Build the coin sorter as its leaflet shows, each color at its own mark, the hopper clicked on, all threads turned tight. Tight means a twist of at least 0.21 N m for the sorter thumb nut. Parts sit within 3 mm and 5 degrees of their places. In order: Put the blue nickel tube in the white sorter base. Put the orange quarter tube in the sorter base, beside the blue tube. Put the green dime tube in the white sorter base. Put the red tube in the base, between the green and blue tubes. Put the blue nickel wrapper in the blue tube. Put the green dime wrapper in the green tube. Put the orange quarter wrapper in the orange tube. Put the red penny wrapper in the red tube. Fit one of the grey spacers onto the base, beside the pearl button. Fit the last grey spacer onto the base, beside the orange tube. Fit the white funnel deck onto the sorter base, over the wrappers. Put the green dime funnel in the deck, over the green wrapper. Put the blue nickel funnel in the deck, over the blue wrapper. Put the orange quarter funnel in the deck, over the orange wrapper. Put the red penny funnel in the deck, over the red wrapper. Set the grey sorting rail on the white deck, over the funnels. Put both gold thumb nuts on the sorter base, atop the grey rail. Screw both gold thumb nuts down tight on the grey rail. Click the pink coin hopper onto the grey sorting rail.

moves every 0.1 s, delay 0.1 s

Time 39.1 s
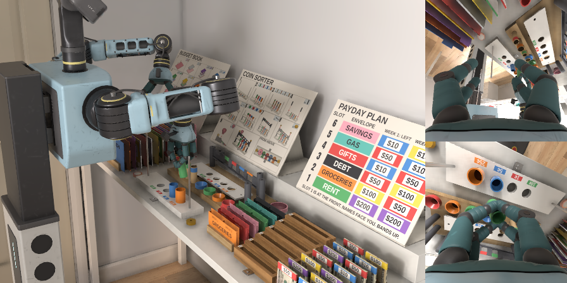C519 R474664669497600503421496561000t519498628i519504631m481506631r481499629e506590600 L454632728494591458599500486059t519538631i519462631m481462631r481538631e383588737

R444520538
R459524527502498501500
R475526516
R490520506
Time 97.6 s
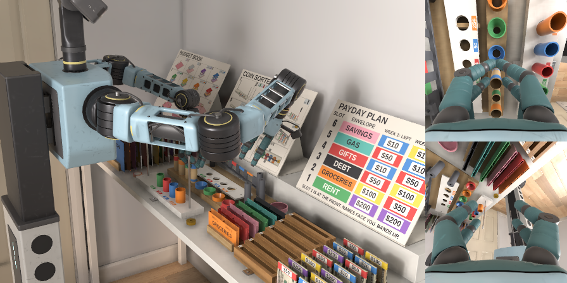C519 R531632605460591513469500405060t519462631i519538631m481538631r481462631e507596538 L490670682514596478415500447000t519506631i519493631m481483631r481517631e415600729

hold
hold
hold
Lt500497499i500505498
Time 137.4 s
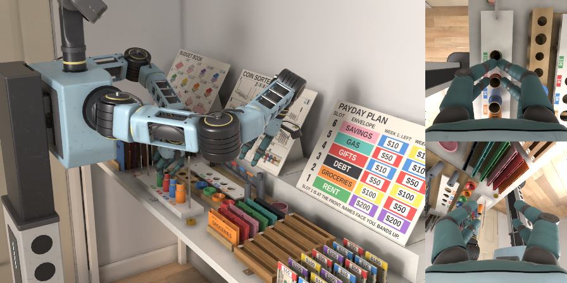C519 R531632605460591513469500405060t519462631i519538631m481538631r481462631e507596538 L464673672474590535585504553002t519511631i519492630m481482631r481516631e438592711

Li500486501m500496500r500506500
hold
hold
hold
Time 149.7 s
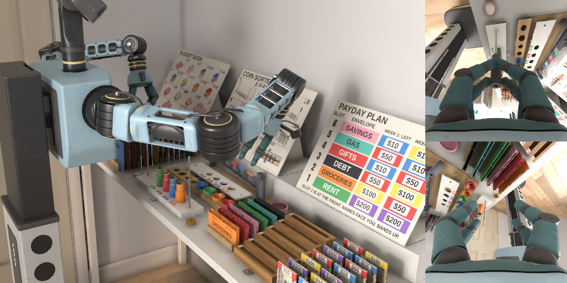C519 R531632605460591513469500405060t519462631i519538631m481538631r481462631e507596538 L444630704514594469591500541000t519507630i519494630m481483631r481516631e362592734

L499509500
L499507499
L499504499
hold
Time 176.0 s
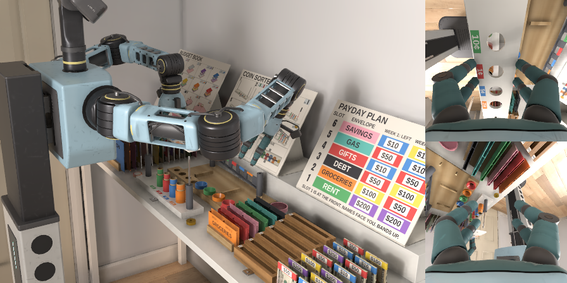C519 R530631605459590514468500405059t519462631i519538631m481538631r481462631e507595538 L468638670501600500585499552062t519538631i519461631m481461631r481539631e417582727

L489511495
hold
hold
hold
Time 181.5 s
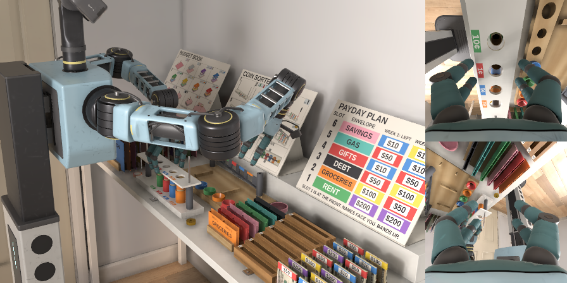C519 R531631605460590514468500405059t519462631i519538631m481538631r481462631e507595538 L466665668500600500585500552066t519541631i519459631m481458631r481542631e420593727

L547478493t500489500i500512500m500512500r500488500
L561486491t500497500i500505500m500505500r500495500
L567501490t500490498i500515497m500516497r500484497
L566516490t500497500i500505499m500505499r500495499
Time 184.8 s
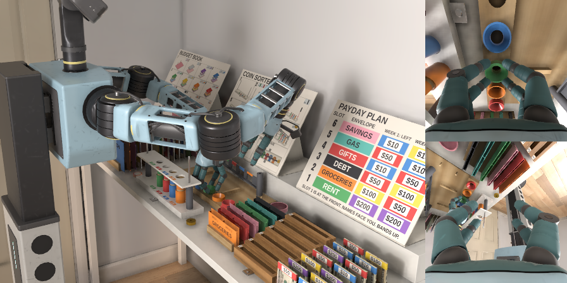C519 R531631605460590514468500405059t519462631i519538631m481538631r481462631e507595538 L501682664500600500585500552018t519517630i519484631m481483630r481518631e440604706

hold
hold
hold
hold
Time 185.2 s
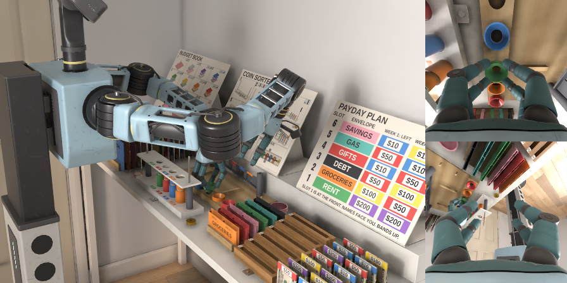C519 R531631605460590514468500405059t519462631i519538631m481538631r481462631e507595538 L501681664500600500585500552018t519517630i519484631m481483630r481518631e440603706

L492486503
L485472505
L472457510
L461450514i500512495m500511496r500488495
L453446518t500493498i500514495m500512496r500486495
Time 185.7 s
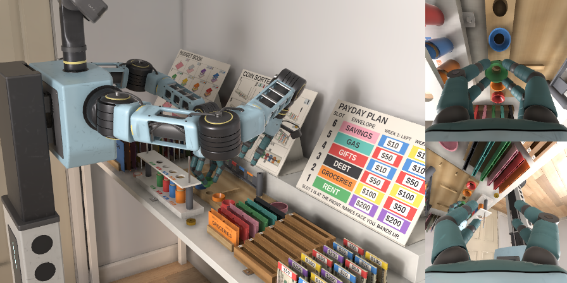C519 R531631605459590514468500405059t519462631i519538631m481538631r481462631e507595538 L496673665501600500585499552018t519517630i519484631m481483630r481518631e436597713

L447448520t499492497i500515494m500514495r500485494
L440457523
L434467525
L429479526
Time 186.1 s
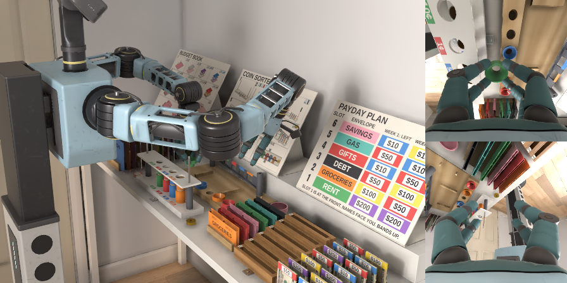C519 R531631605459590514468500405059t519462631i519538631m481538631r481462631e507595538 L481658671502600500585498552017t519517630i519484631m481483630r481518630e423590725

L429488526
L445503520500499502500
L465514512
L483516505
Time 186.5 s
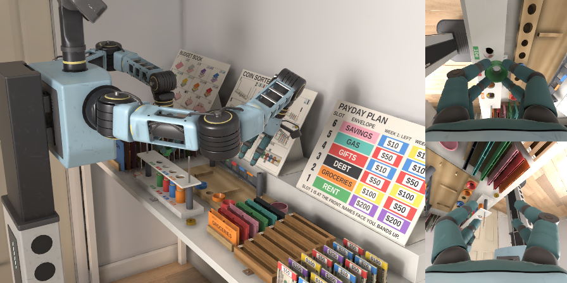C519 R530631605460590514468500405059t519462631i519538631m481538631r481462631e507595538 L461655678502600500585499553017t519517630i519484631m481483630r481518630e407589733

hold
L497505500
hold
hold
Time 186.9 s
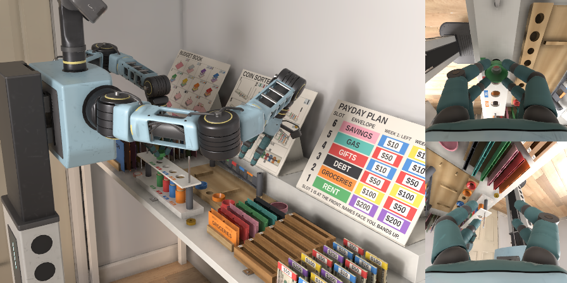C519 R531631605459590514468500405059t519462631i519538631m481538631r481462631e507595538 L459658679500600500585500553017t519517630i519484631m481483630r481518630e406591733

hold
L498503501
L499506501t500496499i500510496m500509497r500490497
L498510500e501501500
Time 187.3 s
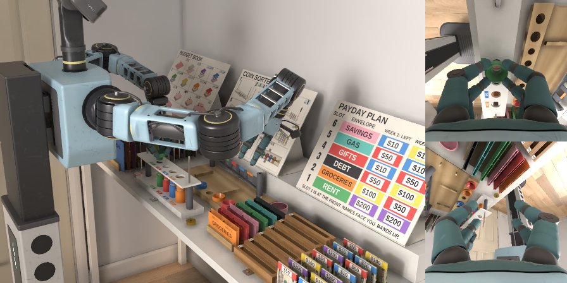C519 R530631605460590514468500405059t519462631i519538631m481538631r481462631e507595538 L459659679500600500585500553017t519517630i519484631m481483631r481518630e406591733

L498512500
L498512500
L499512500
hold
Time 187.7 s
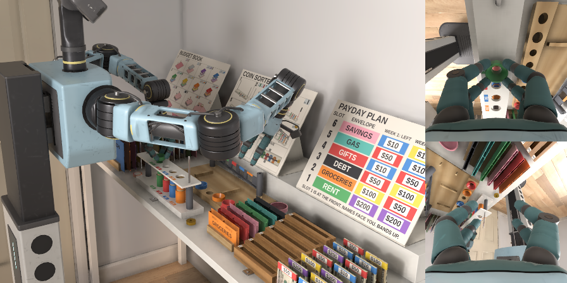C519 R530631605460590514468500405059t519462631i519538631m481538631r481462631e507595538 L459662679500600500585500553018t519518630i519484631m481483631r481519631e407592733

hold
hold
hold
hold
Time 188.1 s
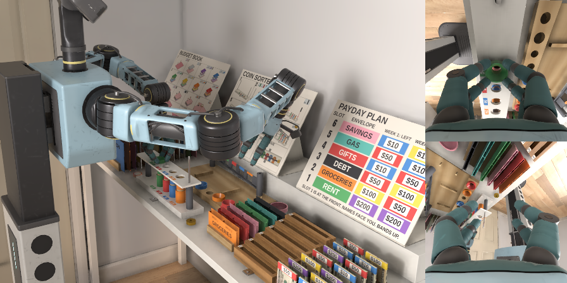C519 R531631605460590514468500405059t519462631i519538631m481538631r481462631e507595538 L459664679500600500585500553018t519518630i519484631m481483631r481519631e407592733

hold
L499500500t499496499i501507498m501507498r501492497
Lt500499499i500502499m500502499r500497499
Lt500501500i500499500m500499500r500501500
Lt500503500i500497500m500497500r500503500
Lt500505500i500495500m500495500r500505500
Lt500506500i500493500m500494500r500506500
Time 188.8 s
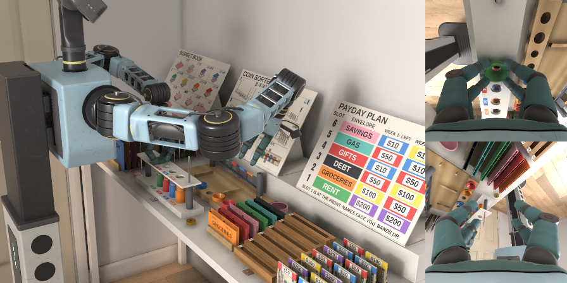C519 R531631605460590514468500405059t519462631i519538631m481538631r481462631e507595538 L459664679500600500585500553024t519521630i519480631m481480631r481522631e407592733

Lt500504501i500494500r500504500
Lr500501500
L499499500i500499500
L499494500
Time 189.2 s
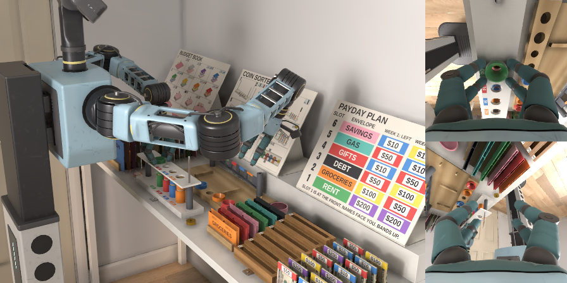C519 R531631605460590514468500405059t519462631i519538631m481538631r481462631e507595538 L459664679500600500585500553034t519525631i519475631m481475631r481525631e407592733

L501488500t500502500i500498500m500498500r500502500
L512480498
L527476497
L545482495
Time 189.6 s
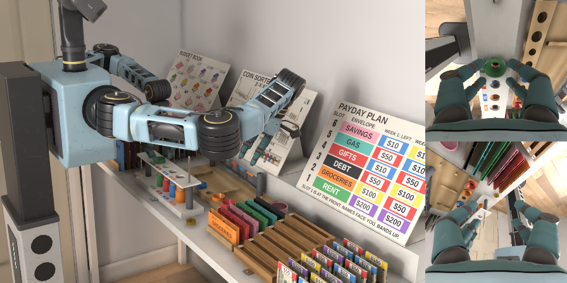C519 R530631605460590514468500405059t519462631i519538631m481538631r481462631e507595538 L462659679500600500585500553037t519527631i519473631m481473631r481527631e409591732

L559493493
L563512493
L561529493
L554544494
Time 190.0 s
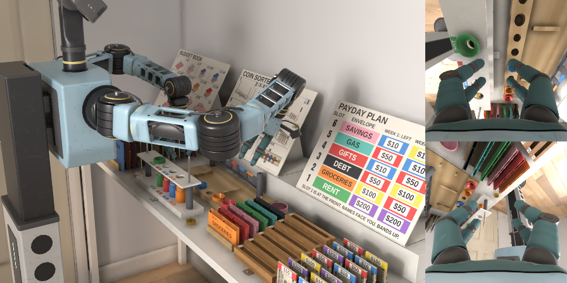C519 R531631605460590514468500405059t519462631i519538631m481538631r481462631e507595538 L480660677499600500585501553038t519527631i519473631m481473631r481527631e422592725

L546552495500501499500
L533550496
L521542498
L510528499
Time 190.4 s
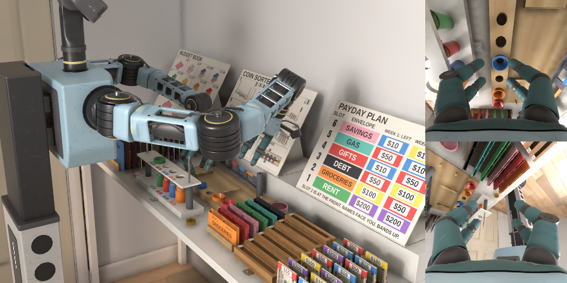C519 R531631605460590514468500405059t519462631i519538631m481538631r481462631e507595538 L492675676498600499585502552038t519527631i519473631m481473631r481527631e432600717

hold
hold
hold
hold
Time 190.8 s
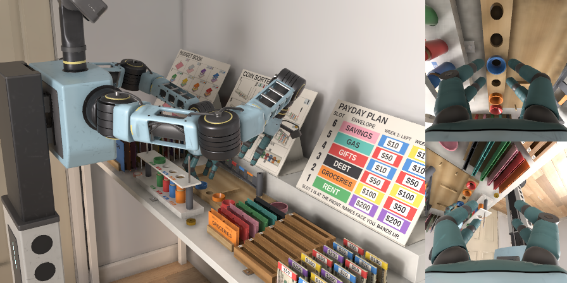C519 R531631605460590514468500405059t519462631i519538631m481538631r481462631e507595538 L494679676499600500585501552038t519527631i519473631m481473631r481527631e432602716

hold
L498508501
L498514500
L498518500
L498517500t500495500i500505500m500505500r500495500
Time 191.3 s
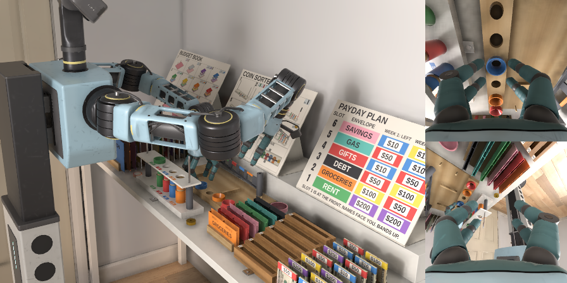C519 R531631605460590514468500405059t519462631i519538631m481538631r481462631e507595538 L494681676499600500585501552038t519527631i519473631m481473631r481527631e433604716

L498512500
L498508500t500495500i500505500r500495500
Lt500495500i500505500m500505500r500495500
Lt500495500i500505500r500495500
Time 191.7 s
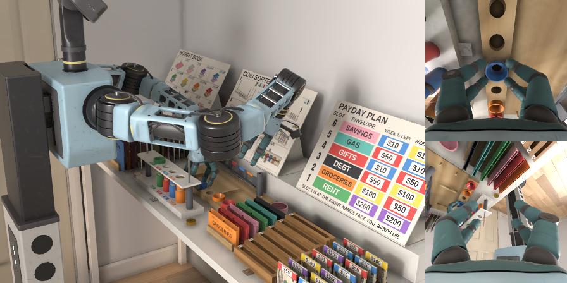C519 R531631605460590514468500405059t519462631i519538631m481538631r481462631e507595538 L493685676499600500585501552028t519522631i519478631m481478631r481522631e433605715

L499500501t500495500i500505500m500504500r500495500
Lt500499500i500505500m500505500r500501500e503497498
Lt499497499i500504499m500504499r500496499
Lt499493497i500510496m500510496r500490496
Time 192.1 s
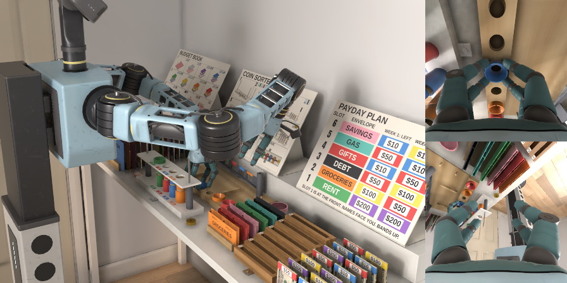C519 R531631605460590514468500405059t519462631i519538631m481538631r481462631e507595538 L493685676499600500585501552021t519519632i519482631m481481631r481520631e433605715

Lt500489496i500515494m500514494r500483494
L499498500t500489496m500515494r500483494
L498493500
L498487500
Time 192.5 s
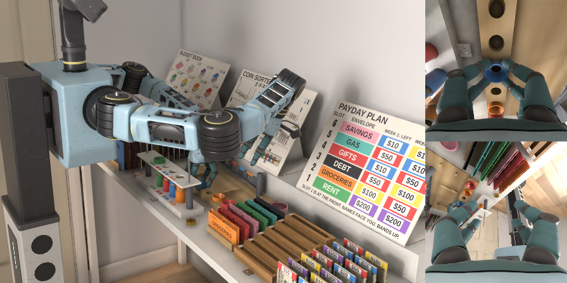C519 R531631605460590514468500405059t519462631i519538631m481538631r481462631e507595538 L494685676499600500585501552016t519516630i519484630m481482630r481518630e433604715

L498485500
L499486500
L499490500
hold
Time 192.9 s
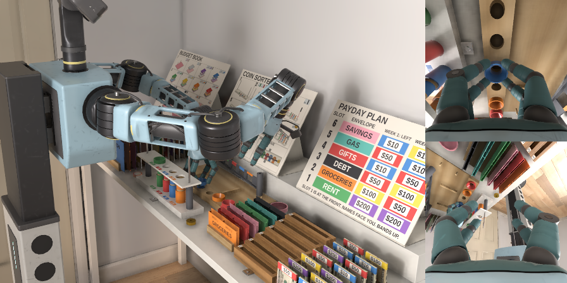C519 R531631605460590514468500405059t519462631i519538631m481538631r481462631e507595538 L493681676500600500585500552016t519516630i519484630m481482630r481518630e433602716

hold
hold
hold
L495486498
L491472495
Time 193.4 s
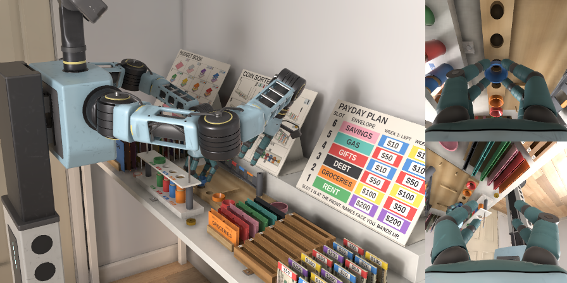C519 R531631605460590514468500405059t519462631i519538631m481538631r481462631e507595538 L493681676499600500585501552016t519516630i519484630m481482630r481518630e433602716

L483455489
L476445483
L468442478
L461445472
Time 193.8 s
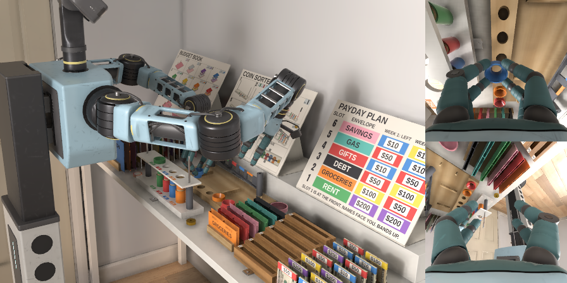C519 R531631605459590514468500405059t519462631i519538631m481538631r481462631e507595538 L489668672500600500585500552016t519516630i519484630m481482630r481518630e430594719

L453457467
L450472464500500501500
L459493472
L474509482
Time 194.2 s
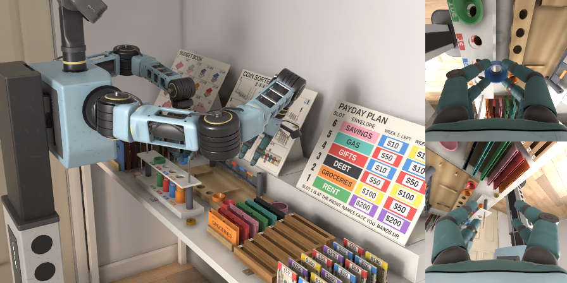C519 R531631605459590514468500405059t519462631i519538631m481538631r481462631e507595538 L476655662501600500585499552016t519516630i519484630m481482630r481518630e428589721

L487514492
hold
L497504499500500500500
hold
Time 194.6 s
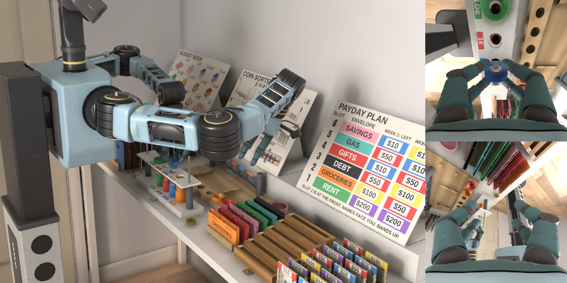C519 R531631605460590514468500405059t519462631i519538631m481538631r481462631e507595538 L472658659500600500585500553016t519516630i519484630m481482630r481518630e428591721

hold
hold
L498503501
L498506500
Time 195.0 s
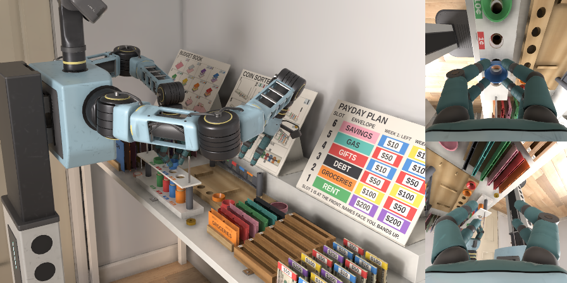C519 R531631605460590514468500405059t519462631i519538631m481538631r481462631e507595538 L472658659500600500585500553016t519516630i519484630m481482630r481518630e428591720

L498510500
L498512500
L498513500
L498512501
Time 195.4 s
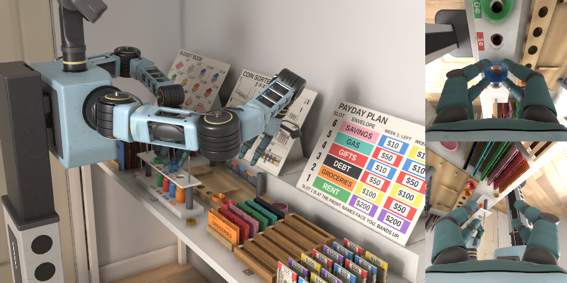C519 R531631605460590514468500405059t519462631i519538631m481538631r481462631e507595538 L471661659500600500585500553016t519516630i519484630m481482630r481518630e429592720

hold
Lt499492497i500514494m500515494
L498502500
hold
